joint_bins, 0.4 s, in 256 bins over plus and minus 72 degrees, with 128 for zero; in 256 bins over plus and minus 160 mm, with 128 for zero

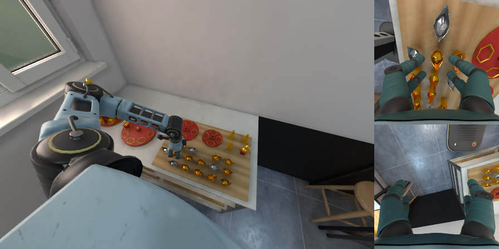R joints 140 103 -116 134 -80 113 126, 299 -369 1120, 0 0 -100, 0 100 0, 112, tips 19 -66 131, 19 66 131, -19 66 131, -19 -66 131. L joints 61 72 -99 125 -121 67 83, 326 262 837, 0 1 -100, 93 38 0, 43, tips 19 30 131, 19 -30 131, -19 -30 131, -19 30 131. Torso joints 761. Base. Head 36 52. Camera 113 44 1455, 50 36 -79, 59 -81 0

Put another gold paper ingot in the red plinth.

128 128 128 128 128 128 128 255 128 128 128 128 128 128 128 128 128 128 128 128 126 127 127 125 126 125 128 65 128 120 128 128 137 128 128 137 128 128 119 128 128 128 128 128 128 128
